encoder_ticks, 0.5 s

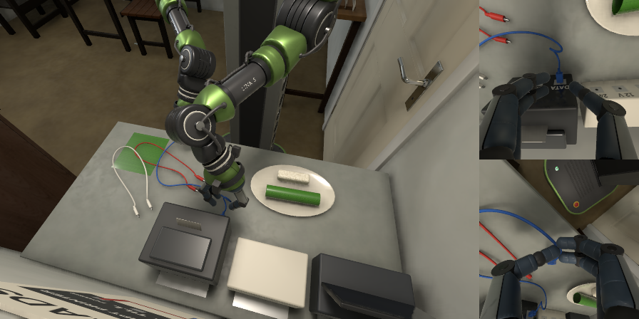R joints -46 -20 98 -33 -66 -90, 296 -47 53, -4 18 -98, -86 49 13, 0, tips 0 -7 130, 12 5 131, -12 6 131. L joints -21 8 79 -38 -94 -69, 509 135 108, 11 -3 -99, 3 100 -2, 28, tips 0 23 145, 12 -22 146, -12 -22 146. Torso joints 815. Base. Camera 701 259 635, -51 -21 -83, -39 92 0
1524,1821,3158,1669,1300,1023,0,0,-7,130,12,5,131,-12,6,131,1813,2137,2942,1611,978,1267,28,0,23,145,12,-22,146,-12,-22,146,815,0,0,2048

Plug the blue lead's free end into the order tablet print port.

1659,1795,3214,1799,1257,1160,0,0,-1,126,12,1,129,-12,1,129,1813,2137,2941,1611,978,1267,29,0,24,145,12,-22,146,-12,-22,146,815,0,0,2048
